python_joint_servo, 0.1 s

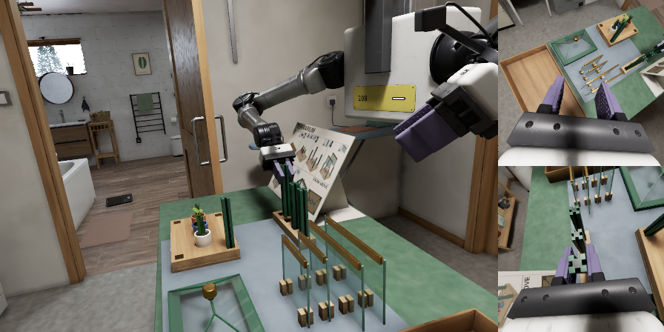R joints 61 57 -92 131 -118 26 -2, 366 -86 179, 16 80 -57, 98 -20 0, 19. L joints -14 121 -6 116 -9 23 -78, 475 374 362, 49 -59 -64, -77 -64 -1, 53. Torso joints 421. Camera 827 622 450, -43 -87 -26, -88 46 -9
right.servo_j([1.057, 0.990, -1.607, 2.292, -2.059, 0.456, -0.043])
right.gripper.move(0.019)
left.servo_j([-0.252, 2.106, -0.109, 2.031, -0.151, 0.406, -1.356])
left.gripper.move(0.053)
torso.move(0.421)

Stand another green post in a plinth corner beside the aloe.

right.servo_j([1.197, 1.034, -1.662, 2.207, -1.677, 0.453, -0.325])
right.gripper.move(0.000)
